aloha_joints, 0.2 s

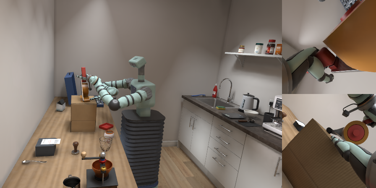R joints 76 40 -73 134 51 -115 127, 430 -4 206, 44 12 -89, 86 24 45, 24, tips 46 87 62, 22 119 83, 4 128 87. L joints 71 36 -35 99 57 -29 -48, 599 -29 451, 95 -32 -2, 31 92 -25, 0, tips -2 -15 102, 16 -27 68, 4 -28 68. Torso joints 267. Base. Camera 635 1809 733, -31 -92 -21, -95 30 9
[1.243, 0.631, -0.613, 1.726, 0.997, -0.510, -0.832, 0.00, -0.002, -0.015, 0.102, 0.016, -0.027, 0.068, 0.004, -0.028, 0.068, 1.321, 0.692, -1.281, 2.346, 0.891, -2.011, 2.222, 0.29, 0.046, 0.087, 0.062, 0.022, 0.119, 0.083, 0.004, 0.128, 0.087, 0.267, 0.000, 0.000, 0.000]

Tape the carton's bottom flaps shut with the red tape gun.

[1.261, 0.703, -0.695, 1.699, 1.092, -0.291, -0.982, 0.01, 0.001, -0.017, 0.102, 0.016, -0.028, 0.063, 0.004, -0.027, 0.059, 1.322, 0.693, -1.279, 2.330, 0.917, -1.988, 2.208, 0.11, 0.046, 0.087, 0.062, 0.022, 0.114, 0.088, 0.003, 0.122, 0.092, 0.266, 0.000, 0.000, 0.000]
